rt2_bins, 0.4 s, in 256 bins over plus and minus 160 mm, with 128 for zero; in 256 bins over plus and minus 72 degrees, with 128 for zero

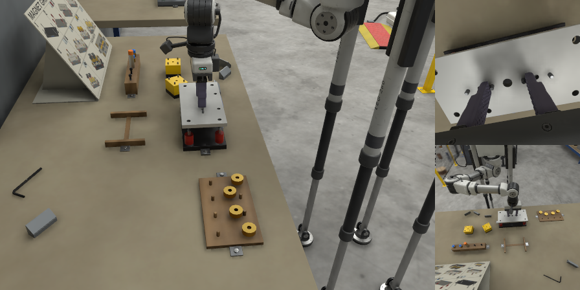R 617 130 93, 0 0 -100, 0 -100 0, 49. Base. Camera 688 1062 608, -10 -81 -58, -99 11 2

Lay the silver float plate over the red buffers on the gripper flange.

0 128 128 106 128 128 128 163 128 128 128
